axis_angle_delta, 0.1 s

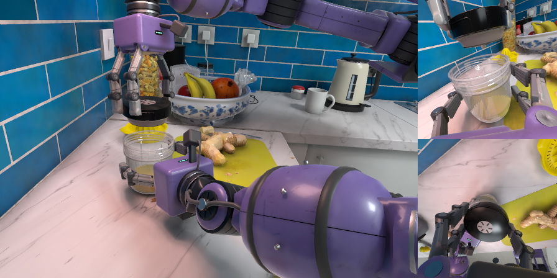R 732 42 168, -8 22 -97, -60 -79 -13, 93. L 722 74 55, 61 -78 -17, -79 -61 -1, 98. Camera 605 585 338, 0 -92 -39, -100 -3 7

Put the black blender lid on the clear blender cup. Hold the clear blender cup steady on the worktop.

right position: -0.7 2.4 -1.1; rotation: 0.00 0.00 1.00 8.5; gripper: 8.3
left position: 0.0 0.0 0.0; rotation: -0.40 0.92 0.02 0.3; gripper: 8.6
